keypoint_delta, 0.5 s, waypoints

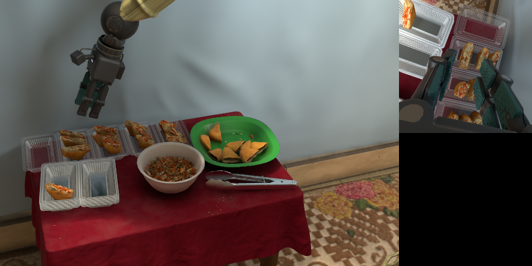R -243 704 1124, -36 93 -10, -28 -1 96, 38. Camera 1295, 2 57 82, 100 -4 0

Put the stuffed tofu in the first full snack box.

R500498501502500499502501499
